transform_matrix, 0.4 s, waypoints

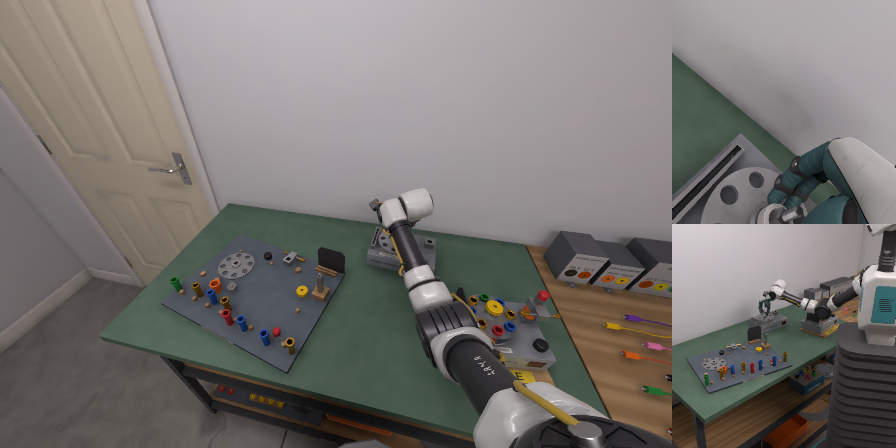R 606 -472 959, 2 0 -100, 86 -52 2, 21, tips 16 28 125, 24 64 126, 6 64 125, -10 43 56, -22 42 51. Base. Head -22 38. Camera 76 -37 1524, 72 -29 -62, -38 -93 0
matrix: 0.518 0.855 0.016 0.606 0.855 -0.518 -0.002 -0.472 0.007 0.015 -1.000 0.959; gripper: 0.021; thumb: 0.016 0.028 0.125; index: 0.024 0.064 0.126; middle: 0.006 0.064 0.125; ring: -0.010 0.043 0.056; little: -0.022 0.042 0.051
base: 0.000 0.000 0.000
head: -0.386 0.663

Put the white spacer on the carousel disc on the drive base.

matrix: 0.518 0.855 0.018 0.607 0.855 -0.518 -0.003 -0.471 0.007 0.016 -1.000 0.955; gripper: 0.006; thumb: 0.017 0.043 0.121; index: 0.023 0.055 0.123; middle: 0.006 0.058 0.123; little: -0.021 0.041 0.051
